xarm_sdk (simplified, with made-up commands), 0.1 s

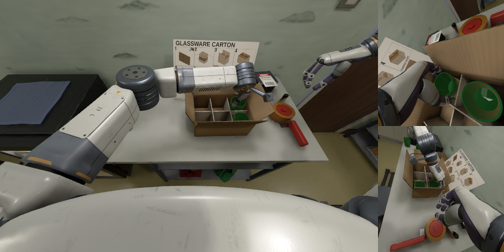R 498 -458 247, -21 12 -97, 51 86 0, 10, tips 15 34 124, 21 59 125, 4 59 125, -12 60 122, -28 62 109. L 554 -240 104, 8 9 -99, -74 68 0, 63, tips 15 -9 124, 24 -87 126, 6 -86 125, -10 -42 56, -22 -42 51. Base. Head 0 57. Camera 120 0 558, 54 0 -84, 0 -100 0
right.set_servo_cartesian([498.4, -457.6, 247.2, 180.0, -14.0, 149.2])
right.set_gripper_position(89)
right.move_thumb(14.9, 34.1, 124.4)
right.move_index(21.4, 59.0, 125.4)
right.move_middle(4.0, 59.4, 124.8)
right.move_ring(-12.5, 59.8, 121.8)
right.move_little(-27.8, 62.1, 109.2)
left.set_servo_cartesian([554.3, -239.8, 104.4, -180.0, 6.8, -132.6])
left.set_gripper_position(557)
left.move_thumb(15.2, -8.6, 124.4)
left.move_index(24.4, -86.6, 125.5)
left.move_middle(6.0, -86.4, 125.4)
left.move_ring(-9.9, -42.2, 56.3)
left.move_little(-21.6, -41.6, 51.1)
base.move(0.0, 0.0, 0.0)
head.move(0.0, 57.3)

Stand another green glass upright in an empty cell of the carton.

right.set_servo_cartesian([498.0, -457.7, 247.3, 180.0, -14.0, 149.2])
right.set_gripper_position(90)
right.move_thumb(15.1, 33.8, 124.0)
right.move_index(21.4, 59.2, 125.5)
right.move_middle(4.0, 59.5, 124.9)
right.move_ring(-12.5, 59.7, 121.9)
right.move_little(-27.7, 62.1, 109.2)
left.set_servo_cartesian([554.3, -239.8, 87.4, -179.9, 6.9, -132.5])
left.set_gripper_position(427)
left.move_thumb(16.2, -30.0, 121.5)
left.move_index(23.5, -75.6, 125.3)
left.move_middle(5.7, -74.8, 123.2)
left.move_ring(-10.4, -41.7, 56.9)
left.move_little(-20.9, -40.8, 51.6)
base.move(0.0, -0.1, 0.0)
head.move(0.1, 57.3)
